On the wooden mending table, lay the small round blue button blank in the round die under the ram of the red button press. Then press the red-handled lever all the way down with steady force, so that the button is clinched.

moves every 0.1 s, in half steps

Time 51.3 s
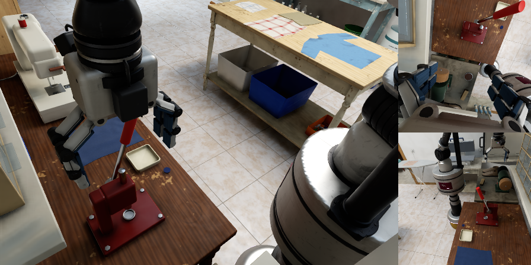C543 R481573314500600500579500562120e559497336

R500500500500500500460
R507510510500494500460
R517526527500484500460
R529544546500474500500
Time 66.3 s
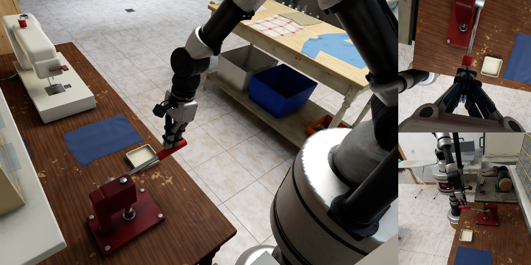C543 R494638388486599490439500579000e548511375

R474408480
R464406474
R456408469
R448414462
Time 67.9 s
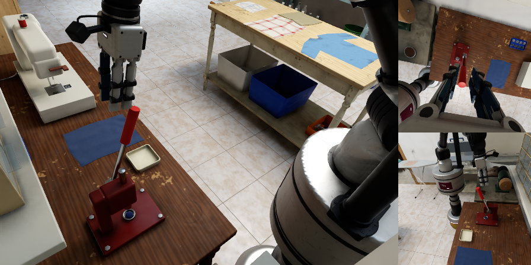C543 R466583365486598490439500579035e553502358

R580470544500500500540
R591484549500500500540
R595486547499500498540
R579490540499500498532
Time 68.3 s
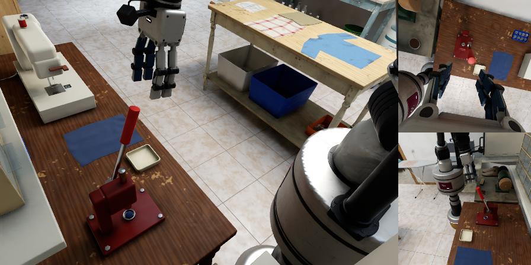C543 R485579375486598489439500579071e567492360

R559494530
R530498518
R510500506
hold
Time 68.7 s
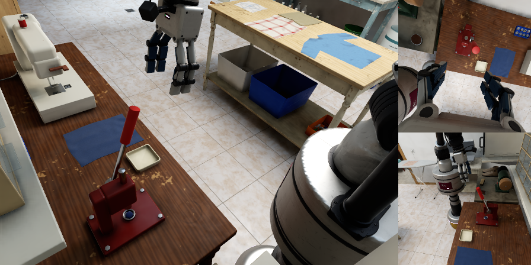C543 R491579378486598489439500579090e573489361

hold
hold
hold
R500500500
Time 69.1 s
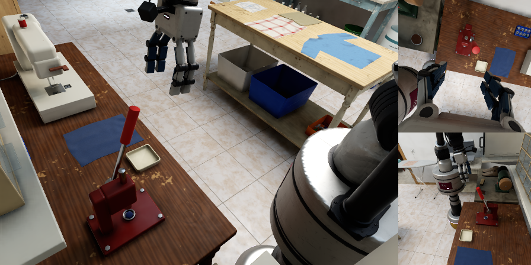C543 R490579378486598489439500579090e573490361

hold
hold
hold
hold
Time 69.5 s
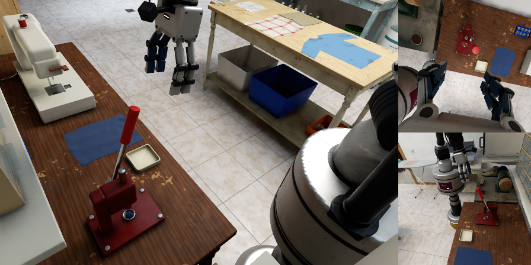C543 R490579378486598489439500579090e573489361

done
